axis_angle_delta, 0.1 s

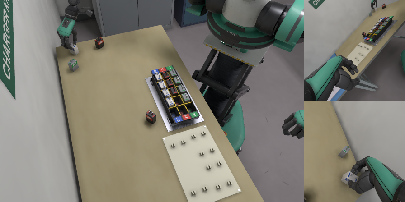R 453 -696 857, 2 0 -100, 99 14 2, 23, tips 15 27 124, 23 65 125, 7 65 125, -10 40 64, -21 39 58. L 402 371 1004, 3 -4 -100, -62 78 -5, 13, tips 15 -33 124, 24 -61 126, 6 -61 125, -10 -41 66, -22 -39 60. Base. Camera 1029 246 1751, -48 -35 -80, -60 80 0

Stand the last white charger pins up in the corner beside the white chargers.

right position: 0.0 0.1 0.2; gripper: 0.7; thumb: 0.1 1.0 -0.2; index: -0.1 -0.7 -0.2; middle: -0.1 -0.6 -0.2; ring: 0.0 0.0 -0.3; little: 0.1 0.0 -0.2
left position: 0.0 0.0 0.0; gripper: 1.4; middle: 0.0 0.0 0.0; ring: 0.0 0.0 -0.1; little: 0.0 0.0 0.0
base: 0.0 0.0 0.0
